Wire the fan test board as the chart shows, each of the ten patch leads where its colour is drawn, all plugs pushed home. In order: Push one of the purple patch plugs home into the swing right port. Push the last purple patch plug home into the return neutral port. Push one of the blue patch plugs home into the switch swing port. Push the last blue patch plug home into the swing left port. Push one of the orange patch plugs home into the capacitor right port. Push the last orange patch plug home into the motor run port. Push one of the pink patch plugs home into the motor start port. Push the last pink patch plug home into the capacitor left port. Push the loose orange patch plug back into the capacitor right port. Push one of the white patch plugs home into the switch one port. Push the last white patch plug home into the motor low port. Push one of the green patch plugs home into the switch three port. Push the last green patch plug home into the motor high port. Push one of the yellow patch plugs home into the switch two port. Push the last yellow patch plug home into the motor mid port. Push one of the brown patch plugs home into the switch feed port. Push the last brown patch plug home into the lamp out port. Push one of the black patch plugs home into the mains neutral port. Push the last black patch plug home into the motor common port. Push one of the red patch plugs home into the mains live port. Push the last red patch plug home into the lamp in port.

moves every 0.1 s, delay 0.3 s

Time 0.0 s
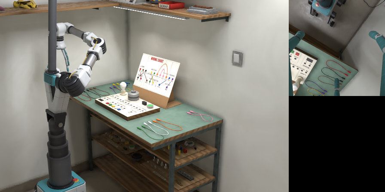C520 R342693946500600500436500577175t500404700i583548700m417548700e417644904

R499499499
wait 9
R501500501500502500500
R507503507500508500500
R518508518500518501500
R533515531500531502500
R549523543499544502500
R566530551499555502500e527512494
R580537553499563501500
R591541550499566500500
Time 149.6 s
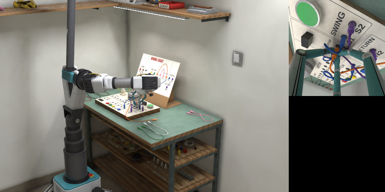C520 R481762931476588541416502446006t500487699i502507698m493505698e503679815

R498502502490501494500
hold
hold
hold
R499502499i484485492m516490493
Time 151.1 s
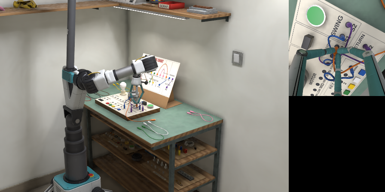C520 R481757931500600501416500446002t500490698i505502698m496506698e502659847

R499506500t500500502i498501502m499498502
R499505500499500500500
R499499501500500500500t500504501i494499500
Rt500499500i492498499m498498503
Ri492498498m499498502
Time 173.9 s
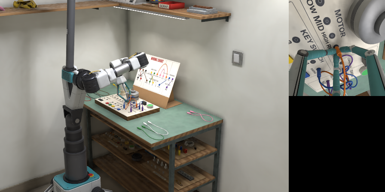C520 R464762953530595486594468485005t500492698i512507699m495501698e488666894

hold
R498504500i481484491m520494492
hold
Rt500508497i485487493m515495494
R498502500t500503499i495496498m505498498
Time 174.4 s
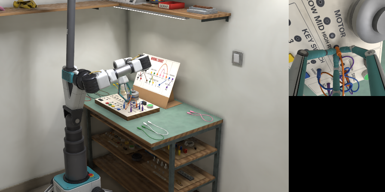C520 R464762953522597490596476484005t500492698i512507699m495501698e492668888

R498500500500500501500t500499500i500500501m499500500
R500495500503500507500t500499500i501500500m499501500
R503489501506500513500t500498500i501500500m499501500
R506484500508500517500
R505482500508500516500
R503487501506500511500i499500500
Ri498499500
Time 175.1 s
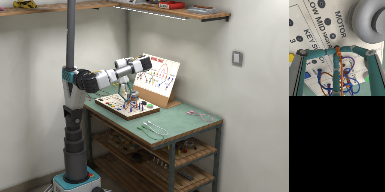C520 R464762954516598492597483483010t500490698i514508699m493502698e495670884

Rt500501500
Rt500498502i498499500m501502501
Rt500500502i496498500m503501501
R499499500t500502501i496498500m499502501
Rt500505500i496498500
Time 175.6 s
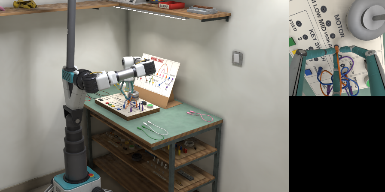C520 R465757954500600500599500483009t500490698i512507699m492502698e500672874

Rt500505500i496498500
Rt500501500i496497500
Rt500503499i497498499m504498499
Rt500507497i492495496m510494496
Rt500508497i491494496m511494496
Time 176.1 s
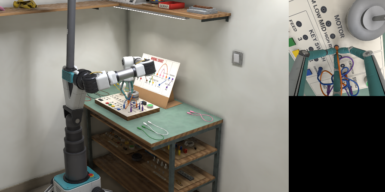C520 R464757954501600500598499483005t500492700i508505700m491505700e500672874

R498501500t500506498i493495497m508496497
R498503500t500506498e500500500
R499507500
R499510500t500507498i492495497m509495497
R500514499t500508497i491494496m510495496
R500516499i490493496m511494496
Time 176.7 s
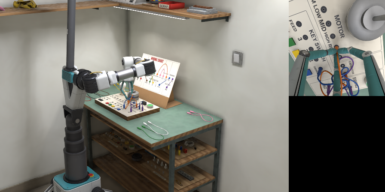C520 R464757954501600500598499483003t500493699i507504699m493504699e500672874

R500517499
R500517499t500508498
Rt500507498i492495497m509495497
hold
hold
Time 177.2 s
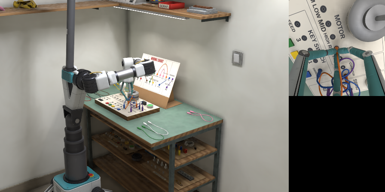C520 R464760954501600501599500483002t500493698i507504698m493503698e500673874

R501513499
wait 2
R501511499
R501508499i492495498m509496498
R501503499m508496498
R500498499t500506498i493496498
R500493499t500503499i496498499m504498499
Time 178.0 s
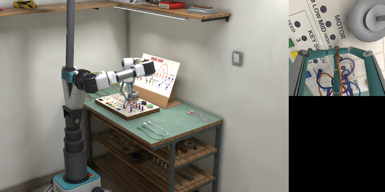C520 R464760954501600501599500483002t500493698i507504698m493503698e500673874

R500488499t500499500i501500500m500501500
R499479499500500500500t500490501i508505501m492506501
R499470500t500496501i504503501m496503501
R498461500t500494501i506504501m493504501
R498454500m497502500e496478496
